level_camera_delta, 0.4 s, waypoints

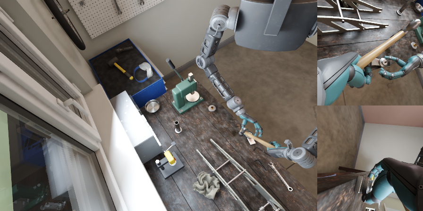R 355 1213 474, -18 49 -86, 97 -8 -25, 62, tips 15 17 125, 21 83 125, 4 106 125, -13 107 121. L 442 1127 383, 23 53 82, 70 -67 23, 0, tips 9 -66 107, 16 -36 97, 6 -50 67, -9 -36 60. Base. Camera 1243, -17 83 53, 98 20 0

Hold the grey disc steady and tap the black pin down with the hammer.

R499506499500500500501t501498499i500498500 L500499499500500502500t507485487i497504493m501501494r501499495 B500500500
